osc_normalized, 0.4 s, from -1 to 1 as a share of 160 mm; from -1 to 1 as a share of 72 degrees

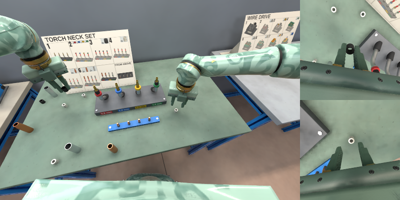R 460 -125 73, 0 0 -100, -21 -98 0, 39. L 467 376 165, 0 1 -100, 59 -81 -1, 19. Base. Camera 162 2 508, 59 1 -81, 2 -100 0

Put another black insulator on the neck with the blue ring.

[-0.005, -0.008, -0.093, 0.000, 0.000, 0.000, 0.30, 0.052, -0.524, 0.217, -0.003, -0.003, 0.001, 1.00, 0.000, 0.000, 0.000]
